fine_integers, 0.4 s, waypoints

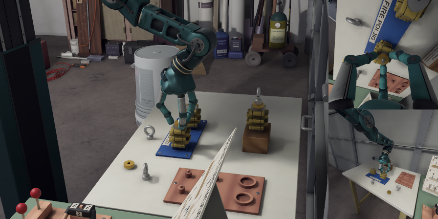R 523 17 91, 0 0 -100, 99 16 0, 33, tips 0 -25 153, 22 13 152, -22 13 153. Base. Camera 1071 -977 647, -47 78 -42, 87 49 -5
52265,1735,9088,20395,23887,-3,3345,0,-2478,15258,2173,1255,15229,-2182,1260,15254,0,0,0

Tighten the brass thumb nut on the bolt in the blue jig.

52287,1738,9065,20369,23895,-5,935,0,-1198,14922,882,508,14794,-777,434,14773,-5,0,-9
